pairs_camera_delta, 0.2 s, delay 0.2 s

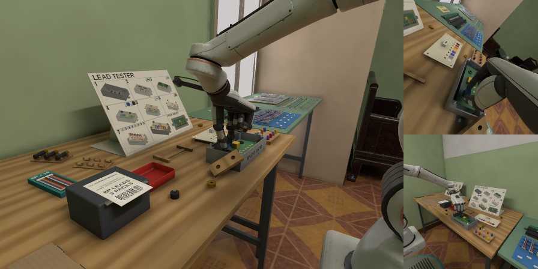R 85 25 760, 4 94 35, 63 -29 72, 6, tips 19 45 176, 24 80 177, 9 64 89, -14 61 80, -31 59 72. Base. Camera 317, 2 -95 -31

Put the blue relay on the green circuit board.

position x=+1 y=+3 z=+1 grip=-6 thumb thumb_x=+6 thumb_y=+33 thumb_z=-12 index index_x=+5 index_y=-31 index_z=-15 middle middle_x=+0 middle_y=+0 middle_z=+0 ring ring_x=+0 ring_y=+0 ring_z=+0 little little_x=+0 little_y=+0 little_z=+0 | base forward=+0 left=+0 turn_left=+0.0
